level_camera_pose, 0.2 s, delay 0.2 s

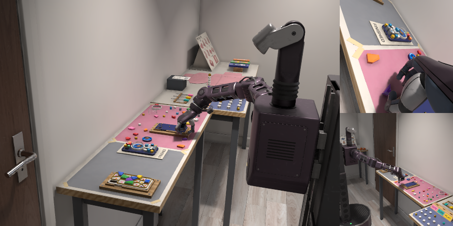R 86 650 1511, 0 100 0, -96 0 -29, 15, tips 14 20 90, 14 59 92, 6 36 62, -8 34 55, -18 33 50. Base. Camera 1500, 1 34 94, 100 -3 0
R521663628500600500404500471015t500500500i500500500m500500500r500500500l500500500 B500500500

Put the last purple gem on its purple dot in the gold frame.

R521665628500600500404500471019t500497500i500502500l500500499
